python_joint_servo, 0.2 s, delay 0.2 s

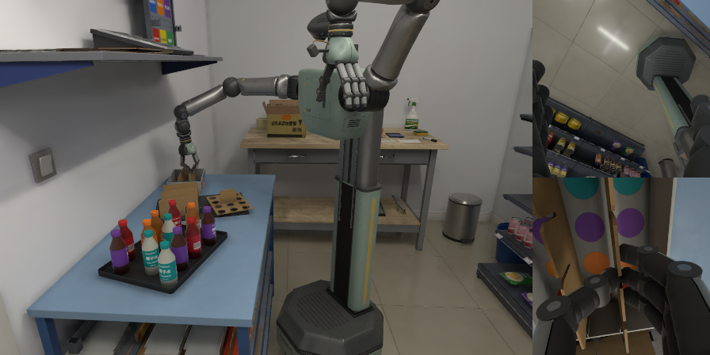R joints 94 51 -128 56 -68 24 -62, 539 -545 98, -11 5 -99, -92 37 12, 0, tips 0 -9 144, 23 5 147, 0 5 146, -23 5 146. L joints 4 146 5 101 -84 56 -165, 385 455 542, 0 0 -100, 0 -100 0, 126, tips 0 76 145, 23 -74 147, 0 -74 147, -23 -74 147. Torso joints 841. Base. Camera 948 1179 636, -42 -85 -32, -90 45 -1
right.servo_j([1.647, 0.892, -2.226, 0.971, -1.193, 0.426, -1.081])
right.gripper.move(0.000)
right.move_thumb(0.000, -0.009, 0.144)
right.move_index(0.023, 0.005, 0.147)
right.move_middle(0.000, 0.005, 0.146)
right.move_ring(-0.023, 0.005, 0.146)
left.servo_j([0.063, 2.545, 0.094, 1.767, -1.474, 0.981, -2.874])
left.gripper.move(0.126)
left.move_thumb(0.000, 0.076, 0.145)
left.move_index(0.023, -0.074, 0.147)
left.move_middle(0.000, -0.074, 0.147)
left.move_ring(-0.023, -0.074, 0.147)
torso.move(0.841)
base.move(0.000, 0.000, 0.000)

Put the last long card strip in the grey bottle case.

right.servo_j([1.612, 0.881, -2.220, 0.949, -1.166, 0.428, -1.079])
right.move_thumb(0.000, 0.014, 0.131)
right.move_index(0.023, -0.010, 0.139)
right.move_middle(0.000, -0.008, 0.140)
right.move_ring(-0.023, -0.008, 0.140)
left.servo_j([0.060, 2.550, 0.094, 1.762, -1.476, 0.986, -2.878])
torso.move(0.839)
